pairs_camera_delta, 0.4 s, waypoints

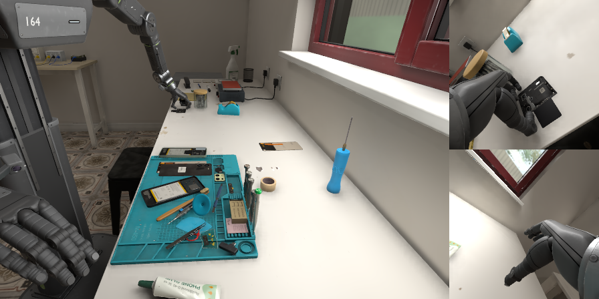R -178 125 276, 49 84 21, 80 -34 -50, 81, tips 13 -10 103, 18 89 104, 3 90 105, -11 90 102, -24 88 86. L -234 -216 1364, -5 89 45, -100 -1 -9, 32, tips 13 -9 92, 13 -70 92, 5 -36 62, -8 -34 55, -18 -33 50. Base. Camera 1180, 2 -89 -45

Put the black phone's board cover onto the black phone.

R: position x=+0 y=+0 z=+0 rotation rx=+0.1 ry=+0.0 rz=+0.0 | L: position x=+0 y=+5 z=+3 rotation rx=+0.1 ry=+0.0 rz=+0.0 grip=+1 thumb thumb_x=+0 thumb_y=+0 thumb_z=+0 index index_x=+0 index_y=+0 index_z=+0 middle middle_x=+0 middle_y=+0 middle_z=+0 ring ring_x=+0 ring_y=+0 ring_z=+0 little little_x=+0 little_y=+0 little_z=-1 | base forward=+0 left=+0 turn_left=+0.0
